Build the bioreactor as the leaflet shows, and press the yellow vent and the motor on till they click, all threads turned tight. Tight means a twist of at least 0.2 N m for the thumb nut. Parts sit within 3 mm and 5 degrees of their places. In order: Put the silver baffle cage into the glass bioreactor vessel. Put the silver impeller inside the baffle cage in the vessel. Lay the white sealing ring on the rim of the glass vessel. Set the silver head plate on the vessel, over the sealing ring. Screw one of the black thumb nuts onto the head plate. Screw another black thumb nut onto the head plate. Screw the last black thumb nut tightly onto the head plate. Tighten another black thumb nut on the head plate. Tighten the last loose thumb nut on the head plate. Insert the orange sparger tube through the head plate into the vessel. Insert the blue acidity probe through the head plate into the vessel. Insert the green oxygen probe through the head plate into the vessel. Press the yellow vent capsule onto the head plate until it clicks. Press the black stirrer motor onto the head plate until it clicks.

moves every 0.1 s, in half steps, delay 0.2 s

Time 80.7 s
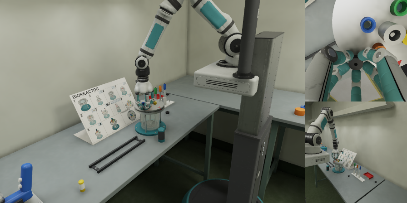C522 R485620534500600500580499440024t500479647i518493647m512515648r488516647l481494647e542472535

R504498498500606500500m490487491r510486491
R504498498500606500500t500511494m490488491l518503490
R504498500500606500500
R504498500500606500500
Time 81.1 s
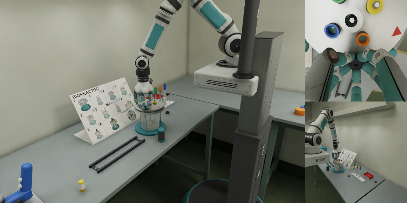C522 R485620534500600499513499401021t500482647i517494647m512515646r489515646l482496647e542472535

R502498500500606500500
R502498500500606500500
R502498500500606500500
R502498500500606500500
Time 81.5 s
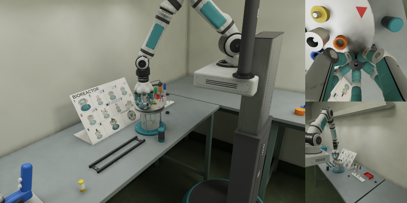C522 R485620534500600500439500421021t500482646i517494646m512515646r489516646l482496647e542472535

R502498500500606500500i484507490m489489492
R504498500500606500500
R504498500500608502500
R504498500500608502500
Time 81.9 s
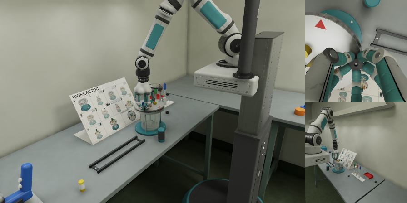C522 R485620534500600501401500488021t500482646i517494646m512515646r490516646l482496647e541473535

R502498500500606500500
R502498500498606500500m489489492l519503489
R504498500500606502500
R504498502500606500500
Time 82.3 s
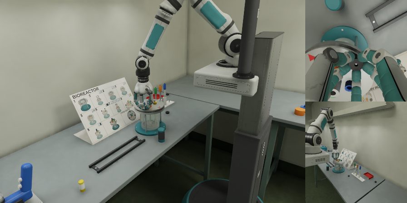C522 R485620534500600501422500563021t500482646i517495646m512515646r489516646l482496647e541473535

R504498500500606500500
R504498500500606500500
R504498500500606500500
R504498500500606500500
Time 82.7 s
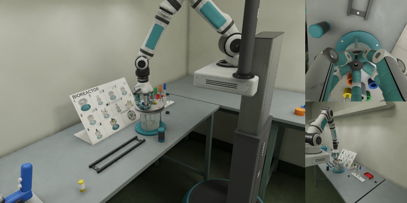C522 R485620534500600500490500600021t500482646i517495646m512515646r489516646l482496647e541473535

R504498500500606500500
R504498500500606500500
R504498500500606500500
R504498500500594500500
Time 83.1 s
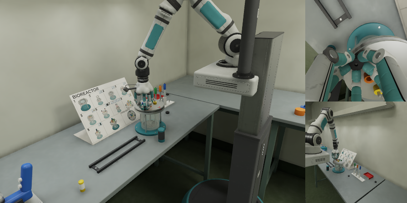C522 R485620534501600500564500577021t500482646i517495646m512515646r489516646l482496647e541473535

R504498500502554500500
hold
Rt500512493m490490492
hold
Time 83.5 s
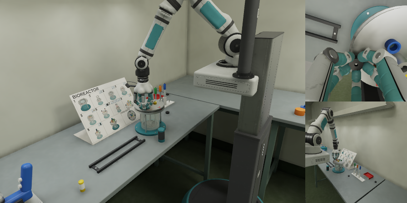C522 R485620534501600500597499524021t500482646i517495646m512515646r489516646l482496647e541473535

Rt500508496i489504494m493493495r507491494l512502494
Rt500502499i497501499m498498499r502498499l503501499
R504496500t500499500i501500500m500500501r499500500l499500500
R504494500m500501500r499500500
R504488500t500499500m500501500r500501500
R506472503500498502500i500500499m500501499r500501499l500500499
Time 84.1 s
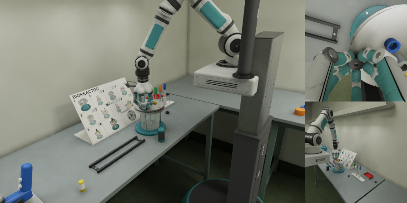C522 R485620534501600500597499524024t500481647i518494647m512516647r489516647l481495647e541473535

R509460509500490502500t500497499i503499499m502503499r498503499l497499499
R518456524498466500500t500493500i507498500m504506500r495506500l493497500
R528462539498444500500t500491500i509497500m505507500r494507501l491496500
R535476552500428500500
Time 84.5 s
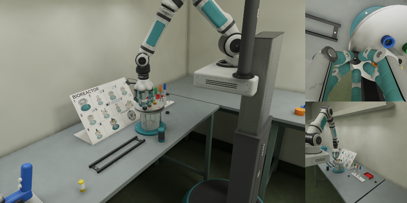C522 R485615535500600500596500527026t500479647i519494646m513517646r488517646l480495646e545469535

R540490558500418500500
R542494559500414500500
R542494559500414500500
R542498559500414500500
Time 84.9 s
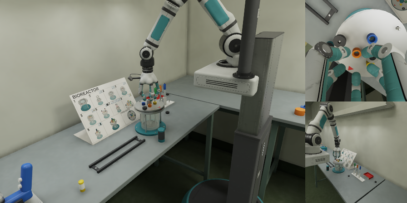C522 R492610545500600499571500570043t500470647i528491646m517524646r483524647l472492646e552465540

R542504561500414500500
R540510560500414500500
R542516559500414500500
R542520559502414500500
